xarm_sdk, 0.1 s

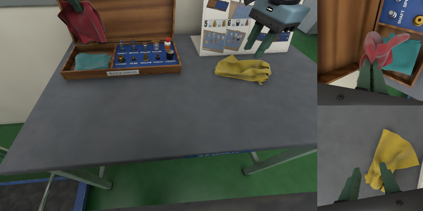R 592 -322 131, 0 -1 -100, 99 17 -1, 36. L 762 219 203, 42 1 -91, -91 -2 -42, 3. Base. Head -4 53. Camera 231 -5 354, 60 -4 -80, -7 -100 0
right.set_servo_cartesian([592.3, -321.7, 131.0, -179.7, 0.7, 99.9])
right.set_gripper_position(276)
left.set_servo_cartesian([761.7, 219.3, 203.2, -155.2, 0.1, -89.0])
left.set_gripper_position(22)
base.move(0.0, 0.0, 0.0)
head.move(-4.0, 53.1)

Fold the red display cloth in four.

right.set_servo_cartesian([592.1, -321.7, 131.0, -179.7, 0.7, 99.9])
left.set_gripper_position(32)
base.move(0.2, 0.0, 0.0)
